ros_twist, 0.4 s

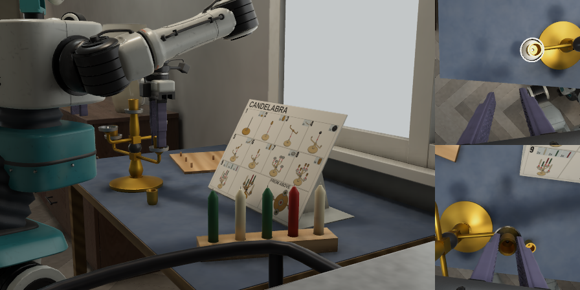R 384 -57 148, 0 0 -100, -42 -91 0, 28. L 374 261 208, 0 0 -100, -19 -98 0, 44. Base. Camera -581 -980 401, 78 59 -19, 60 -80 0

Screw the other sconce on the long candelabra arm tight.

right_twist: {linear: {x: 0.000, y: 0.000, z: 0.000}, angular: {x: -0.02, y: -0.01, z: -0.20}}
right_gripper: {position: 0.044}
left_twist: {linear: {x: 0.000, y: 0.000, z: 0.000}, angular: {x: 0.00, y: 0.00, z: 0.00}}
left_gripper: {position: 0.044}
cmd_vel: {linear: {x: 0.000, y: 0.000}, angular: {z: 0.000}}
